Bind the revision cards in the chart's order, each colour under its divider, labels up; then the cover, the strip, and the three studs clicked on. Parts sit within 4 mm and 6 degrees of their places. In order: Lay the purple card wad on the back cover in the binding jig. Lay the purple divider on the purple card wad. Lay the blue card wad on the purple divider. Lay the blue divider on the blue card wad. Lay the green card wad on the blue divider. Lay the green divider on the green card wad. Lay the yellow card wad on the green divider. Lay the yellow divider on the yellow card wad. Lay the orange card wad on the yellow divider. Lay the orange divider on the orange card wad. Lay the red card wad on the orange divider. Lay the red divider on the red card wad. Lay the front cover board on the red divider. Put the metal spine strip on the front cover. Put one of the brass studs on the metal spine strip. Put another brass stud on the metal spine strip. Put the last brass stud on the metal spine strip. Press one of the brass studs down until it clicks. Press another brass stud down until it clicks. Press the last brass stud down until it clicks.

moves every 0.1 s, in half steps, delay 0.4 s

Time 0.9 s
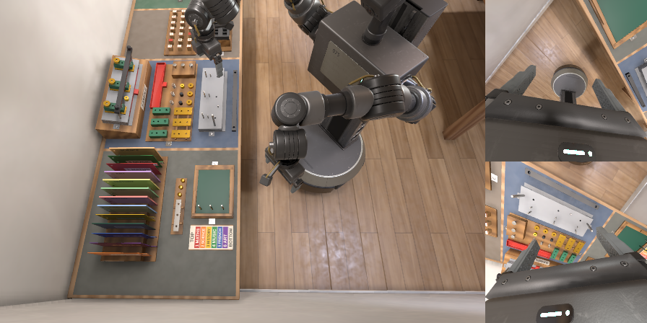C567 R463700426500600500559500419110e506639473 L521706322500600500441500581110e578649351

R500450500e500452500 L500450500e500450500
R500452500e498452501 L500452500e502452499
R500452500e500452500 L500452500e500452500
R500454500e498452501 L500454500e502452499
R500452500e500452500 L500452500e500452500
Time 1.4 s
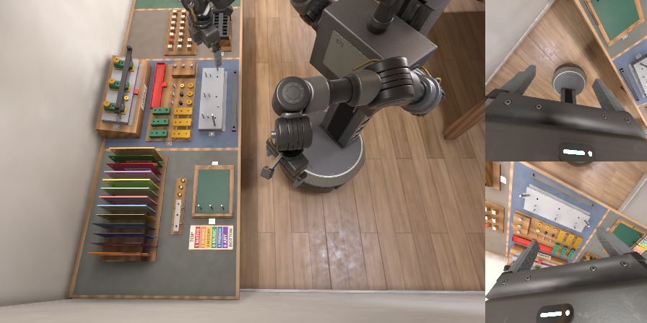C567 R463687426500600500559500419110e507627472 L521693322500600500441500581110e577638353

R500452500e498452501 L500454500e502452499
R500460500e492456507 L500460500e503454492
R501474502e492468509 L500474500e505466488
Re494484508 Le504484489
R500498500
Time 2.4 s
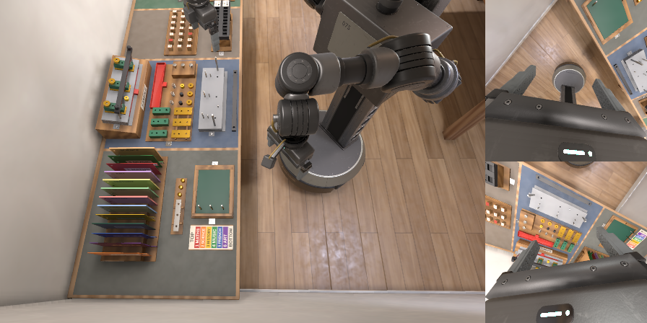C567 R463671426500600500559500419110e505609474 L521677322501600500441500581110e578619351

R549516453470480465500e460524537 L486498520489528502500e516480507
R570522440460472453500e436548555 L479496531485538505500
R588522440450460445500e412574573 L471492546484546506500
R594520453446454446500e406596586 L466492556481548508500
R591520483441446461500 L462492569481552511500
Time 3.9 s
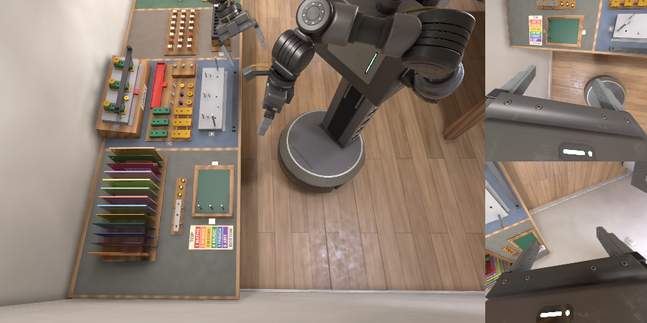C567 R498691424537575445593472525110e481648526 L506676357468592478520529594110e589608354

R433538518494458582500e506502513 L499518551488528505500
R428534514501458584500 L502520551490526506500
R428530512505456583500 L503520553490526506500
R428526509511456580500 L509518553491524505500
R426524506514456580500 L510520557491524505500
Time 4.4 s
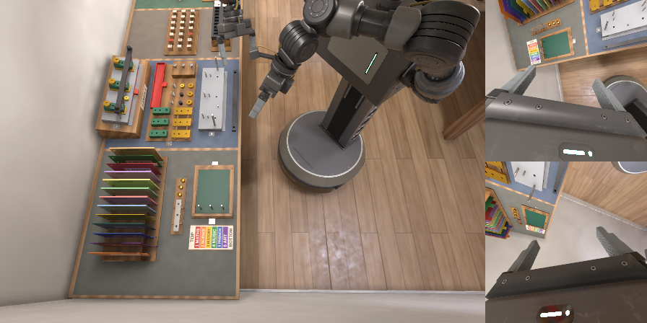C567 R486703429506579439575537554110e483653534 L505681369457587477540541582110e589607357

R425520504518456579500 L513520558494522505500
R423516503521458580500e492504488 L515522558493522504500
R423512503525458578500e492502488 L517522557493520504500
R427508504528460579500 L517524557493520504500
R434506509531462579500 L517528559490518503500e488496542
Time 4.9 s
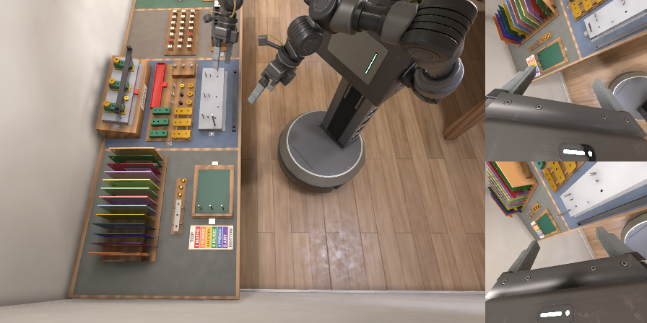C567 R469709431475577442515563576110e482654533 L506685383449583480554549569110e588606360

R444504511532464578500 L514534559489518502500e485498553
R461500513532468570500 L514536556486514502500e481500561
R476498512529474562500 L512534551486512502500
R491496511522480544500 L510528539489510502500
R498496507515488529500 L505518525493506501500
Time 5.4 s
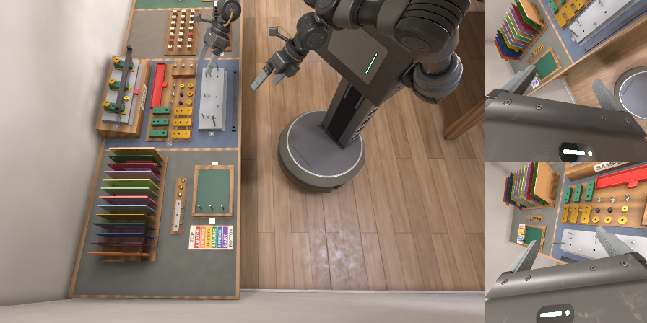C567 R452711433447565446455533583110e480656531 L510692396443580482562556555110e586605369

L503510510
R502500499502498506500
hold
R500500500
hold
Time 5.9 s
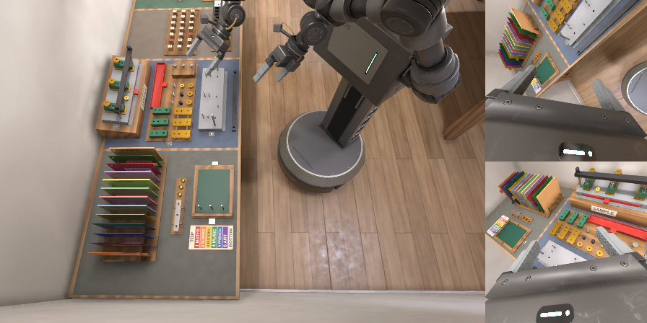C567 R449711435434553446437500578110e480659532 L512698405441578480565561546110e582607379

B499500503
B495500510
B490500522
R503498497 B484500535
B479499547
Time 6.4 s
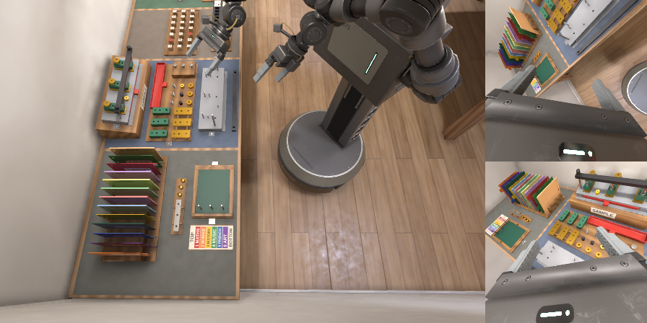C567 R449711435434553446437500577110e480660532 L512698405441578480565560546110e582607379

R505498496 L504498499 B474499558
L503498497 B470498565
B467498572
L503498500 B465497577
R502498499 B463497581
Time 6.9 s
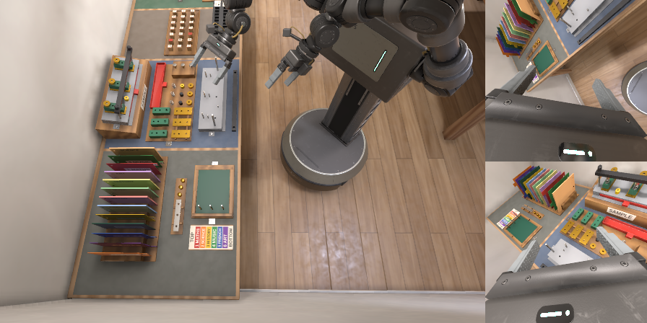C567 R459711418442553438427500568110e477659518 L526698397445578472558560555110e599607380

B462497581
B462497581
L501500502 B463497579
B465497574
B467498570
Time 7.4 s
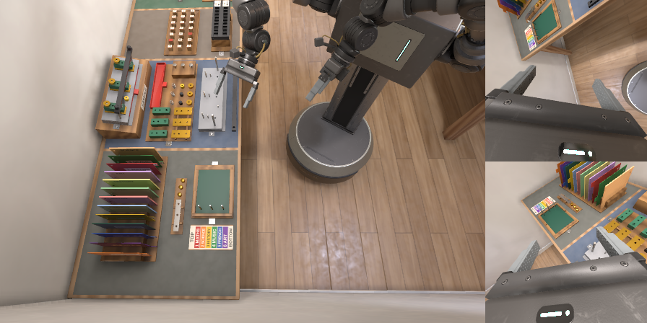C567 R487711388461553425411500545110e476659489 L557698387454578458541560568110e632606391

R498500501 B472498561
L497500500 B475498553
B480499543
R497502500 B486499531
R496502501 B491499520
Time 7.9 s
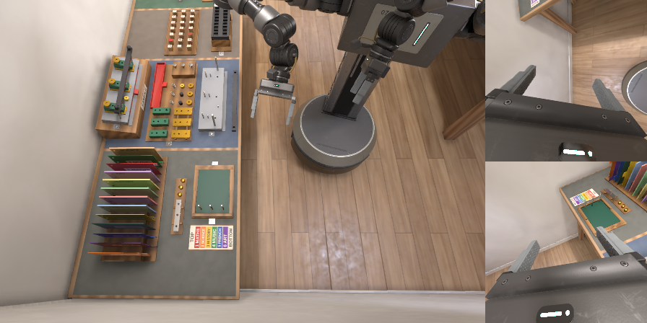C567 R520711370482553417402500521110e483659464 L588698386467578448522560577110e659606409

R496502501 B497499510
L497500500 B507500510
R498500501 L497500500 B520500521
R500502494 B533501538
R504504486 L504506486 B543502553
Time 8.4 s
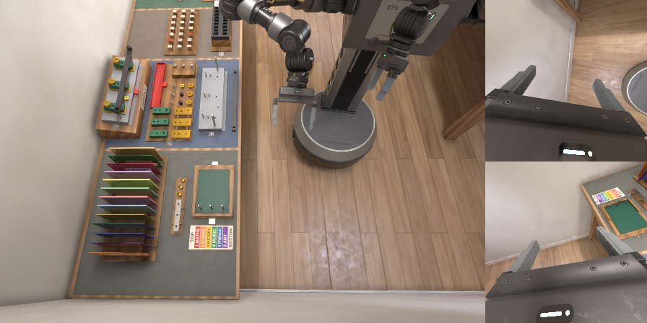C567 R533711365491553416401500511110e487660455 L600698388472578445514560578110e668607418

R507504486 B553503565
B561504571
R504500499 B566504575
B567505577
B567505578
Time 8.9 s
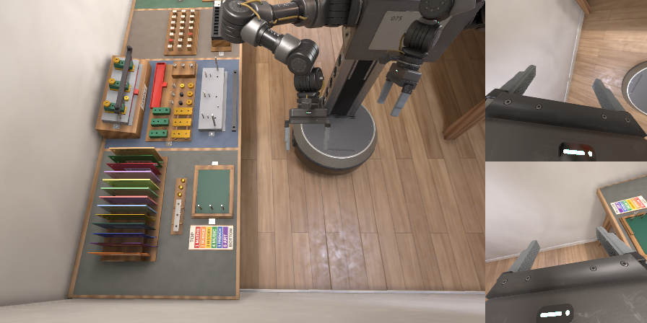C567 R549711334502553415400500497110e492659417 L612698366480578441503560580110e676607405

B564505574
B558504565
B548503554
B537502541
R494494511 B525502528
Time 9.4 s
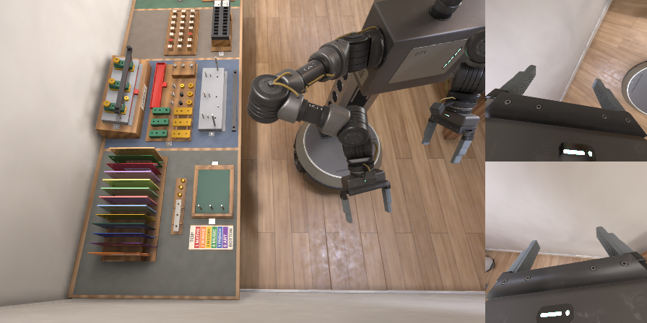C567 R594711281525553419404500471110e516659346 L645698328496579438482560578110e696607383

B513501513
R492496507 L494496505 B505501499
L494496505 B504501490
B508501482
B514501474
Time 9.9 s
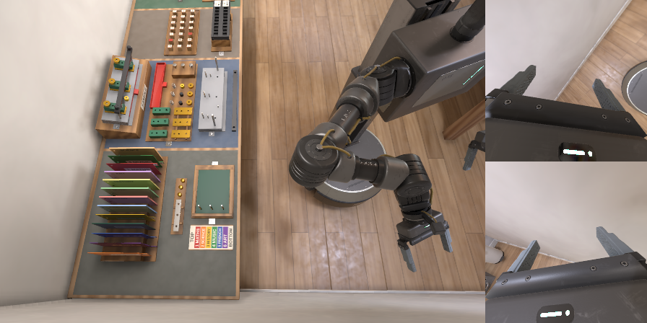C567 R621711259535553423409500458110e534659315 L666698313504579438471560575110e708607375

L503504495500502500500 B518500466
R500504494 B522500458
L497500500 B526500450
B530499443
R498500501 B533499435
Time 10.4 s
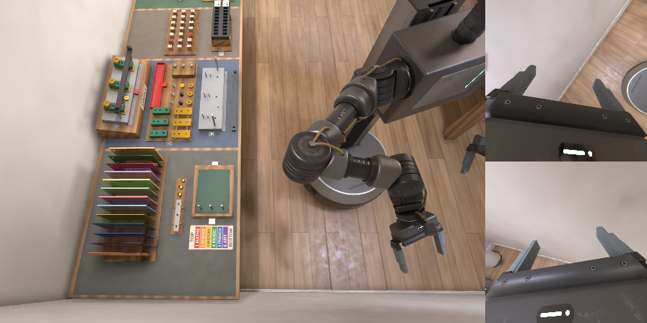C567 R613710258532553421407500463110e531660315 L661697309502578438475561576110e708607369

B536498430
L499502498 B539498424
R497500500 B541497419
B543497417
B545496413
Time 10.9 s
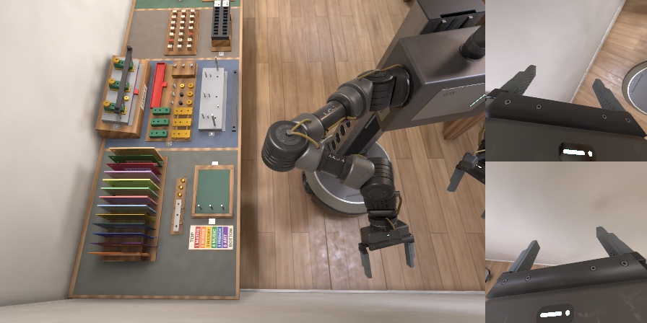C567 R584711252515553417402500483110e515660327 L642698293488578439492561579110e699607341

B547496410
B548495408
B548495410
B548495410
B549495411
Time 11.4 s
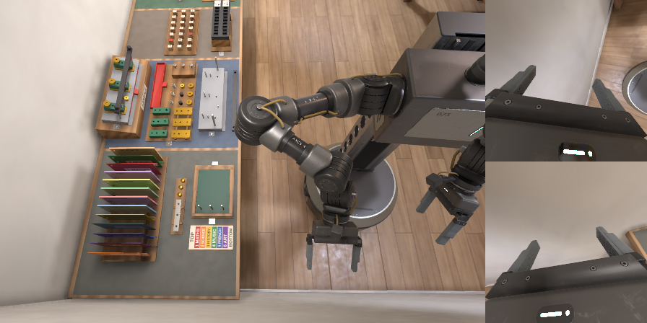C567 R543711257490553416401500512110e498660348 L609698279471578445515561578110e678607308

B548495414
B547495416
B545496419
B544496423
B541496427
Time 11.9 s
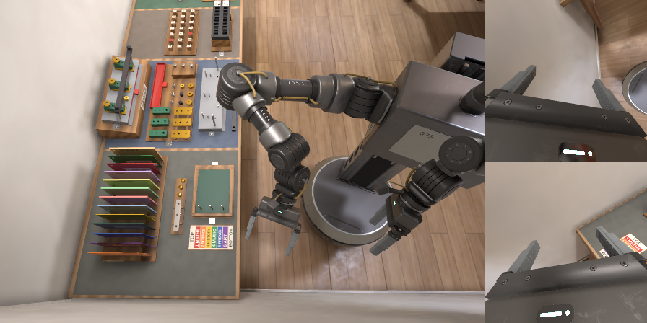C567 R500711275464553423410500543110e487660376 L571698274455578457539561569110e645607280

B539496430
B535497437
R503498500 L501498502 B533497444
B529498449
B526498455
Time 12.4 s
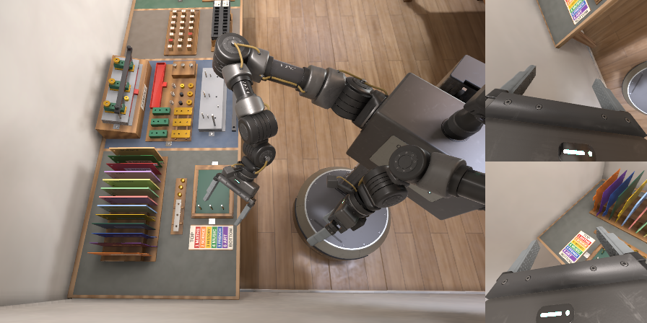C567 R469711301444553437425500566110e485660402 L537698281445578471557561555110e610607266

R502500499 B521498462
L503498500 B518498468
B513499477
R502498499 L503498497 B509499485
R502498496 B504499491
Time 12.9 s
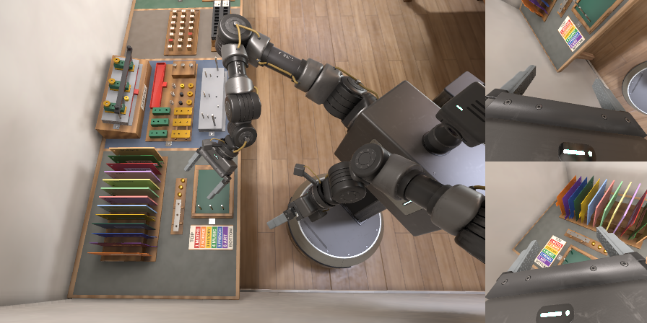C567 R454711321433553448438500579110e487660417 L516698289441578482566561544110e586607261

hold
hold
L503500500
hold
hold
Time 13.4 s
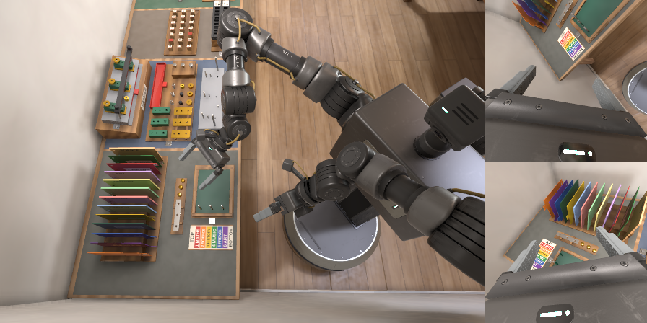C567 R450711326431553451442500581110e487660421 L511698292440578484568561541110e579607260

hold
hold
B500500500
hold
hold
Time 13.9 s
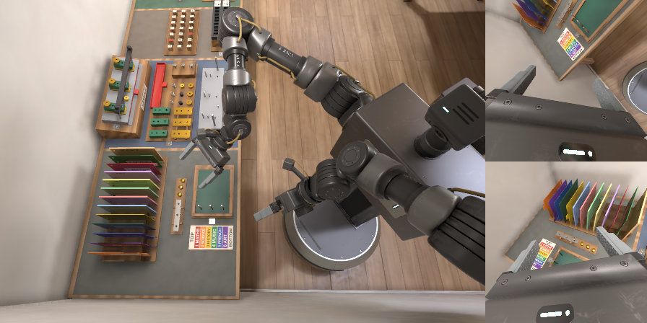C567 R450711327431553451442500582110e488660421 L511698292440578485568561541110e579607261

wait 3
R484504503500506503460
R464508507498512504460
R430518513498524507460
R401524519496534511460
R376530525496542514460
R367532527495546515460e469520442
R366534528495548515460e468516430
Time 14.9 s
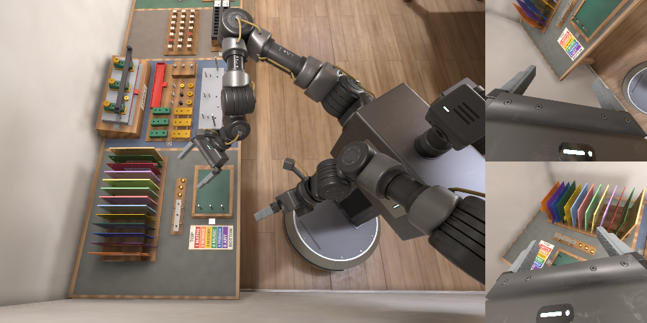C567 R446712328427552454447499585098e487661420 L511698292440578485568561541110e579607261

R369536528496548517469
R383540527496542517500
R405546521496534514500
R436544515497524508500
R467536507498514504500
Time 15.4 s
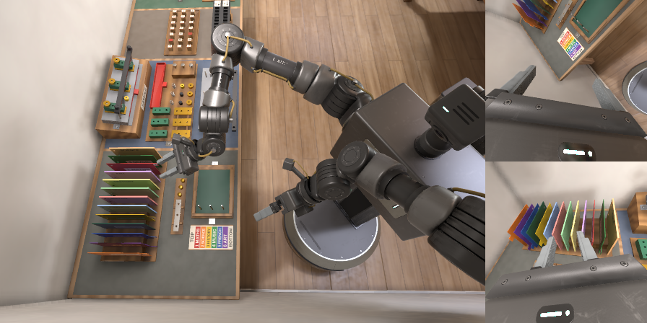C567 R416719334411542482479499598026e479666405 L511698292440578485568561541110e579607261

R490518503
hold
hold
R500500500
hold
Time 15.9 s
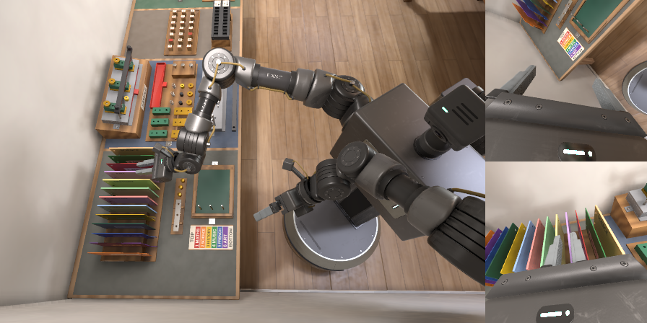C567 R399729338406535501501500600017e475673395 L511698292440578485568561541110e579607261

R500506500
R503516500
R501534502
R501554502
R501564502
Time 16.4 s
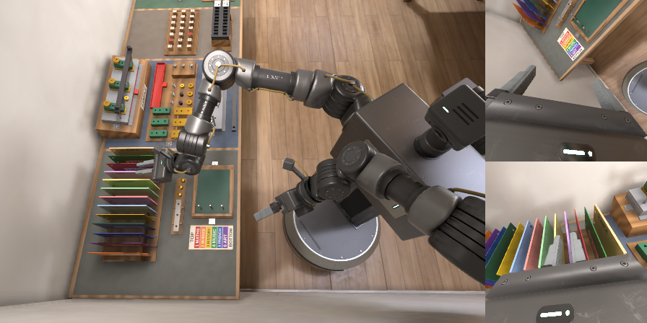C567 R399729338406534501501500600017e475673395 L511698292440578485568561541110e579607261

R501566502e493520480
R500552500e497518484
R502536499e498516491
R500520500500500500483e497516500
R500508500
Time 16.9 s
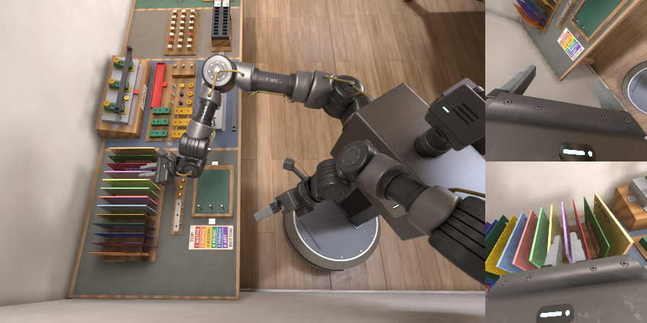C567 R399740338406535501501500600017e475678393 L511698292440578485568561541110e579607260

hold
hold
hold
hold
R503490500
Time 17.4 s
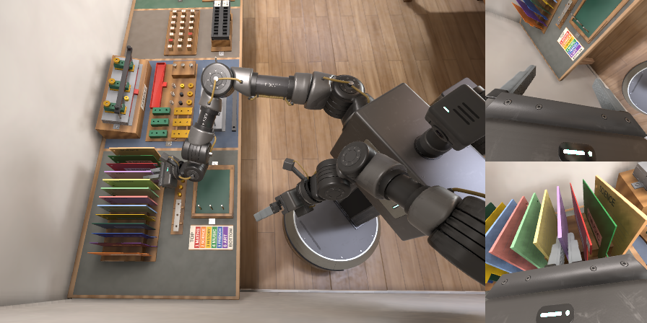C567 R399747338406534501501500600004e474680392 L511698292440578485568561541110e579607261

R503474500
R507442499
R513408500
R523378499
R528364499498498501500e508452525
R538370499492492499500
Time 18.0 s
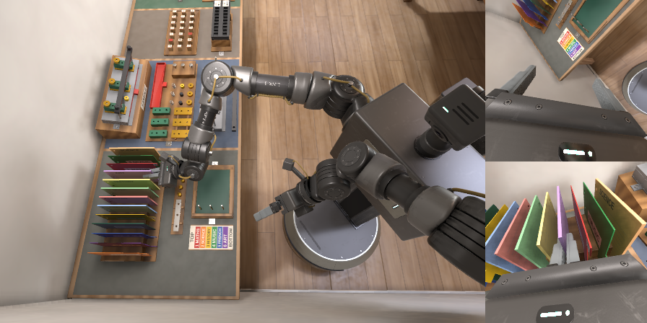C567 R399744338406535501501500600004e475680392 L511698292440578485568561541110e579607261

R550384497479482497500
R557416496466472495500
R556448494458466491500
R552474493456462488500
R549486492456460485500
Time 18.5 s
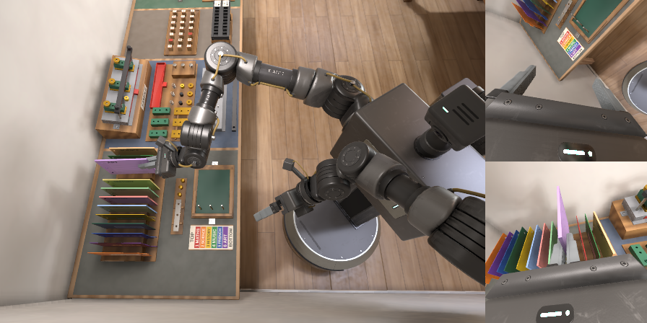C567 R407714337407536494496506600004e478669404 L511698292440578485568561541110e579607260

R547492491456460482500
R550496491456460480500
R552500493458460476500
R551506495462460472500
R551508498465460469500
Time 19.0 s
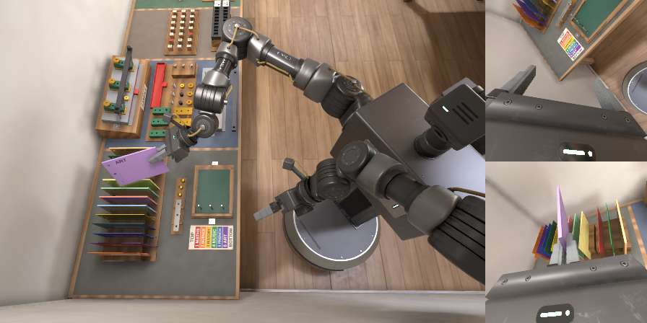C567 R419706336418536456471540587004e491674430 L511698292440578485568561541110e579607260

R551514498468460466500
R554516498472460464500
R552520500476460460500
R554524501480460459500
R554528504485462458500
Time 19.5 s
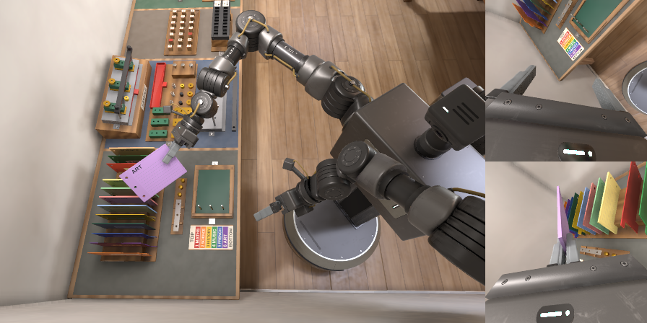C567 R431708335446534423461571558004e501680443 L511698292440578485568561541110e579607260

R554532504489462457500
R555536506492462454500
R555542506496460453500
R555552508502460453500e468500469
R549564508506464461500e464500465
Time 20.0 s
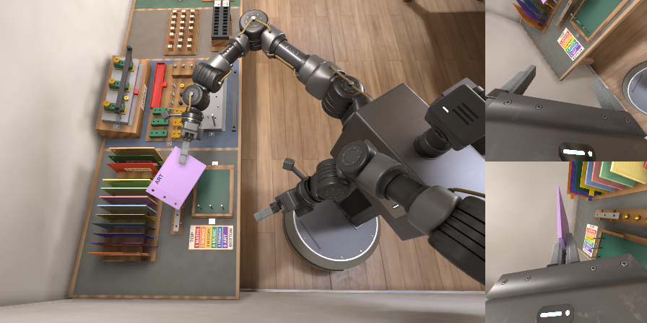C567 R444714336485532406474590535004e503682444 L511698292440578485568561541110e579607260

R542578509508468467500
R529578506507476478500
R517560504505484488500
R508538501
R504516499502498499500
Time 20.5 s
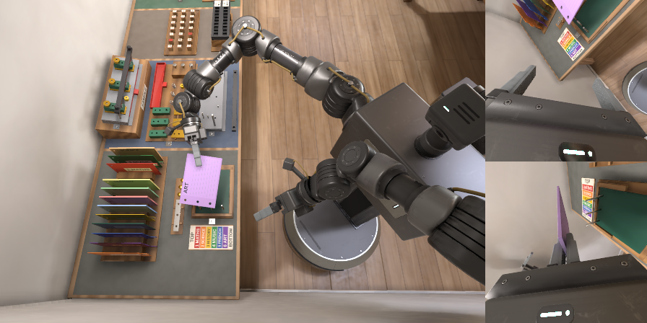C567 R455725337522531408496595531004e497682439 L511698292440578485568561541110e579606261

hold
hold
R500498500
R500500500
R500506500
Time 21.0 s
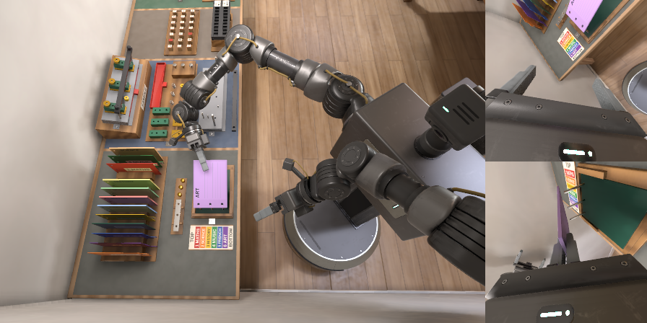C567 R458736338534532411500594534004e492685433 L511698292440578485568561541110e579607261

R500514497
R500526497
R500538497
R500554500
R500560500
R500554500
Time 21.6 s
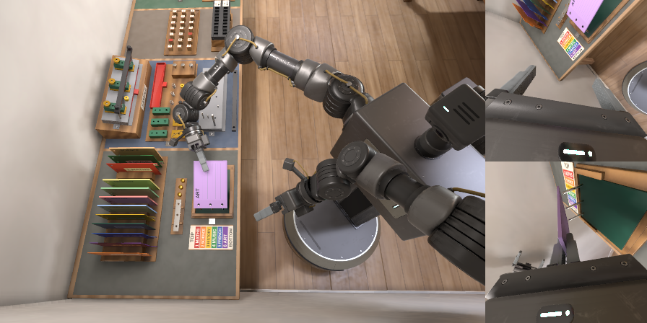C567 R458739338534532411500594534004e492686432 L511698292440578485568561541110e579607261

R500538500500502500540
R502518499500500500540
R502506499500500500540
R500500500500500500540
R500500500500502500540
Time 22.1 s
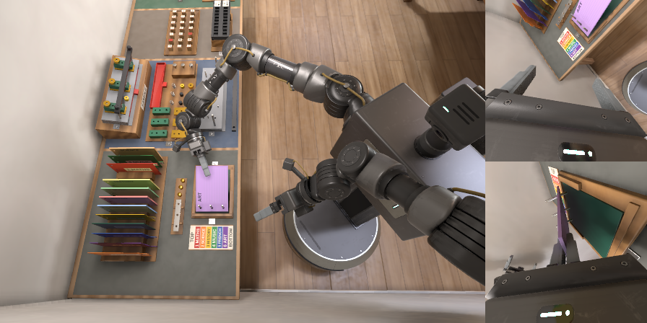C567 R458751338534532411501594534004e490691429 L511698292440578485568561541110e579607261

R500500500500500500540
R501500502500500500531
hold
hold
hold
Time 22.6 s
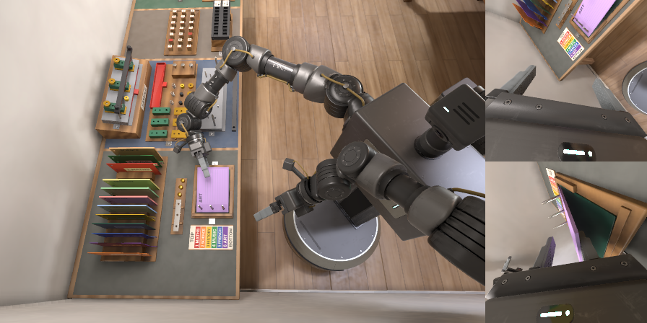C567 R458752338533532411501594534045e490692429 L511698292440578485568561541110e579607261

hold
R501498507
R501498520
R500498540
R500496555500500503500
R497482561500504506500
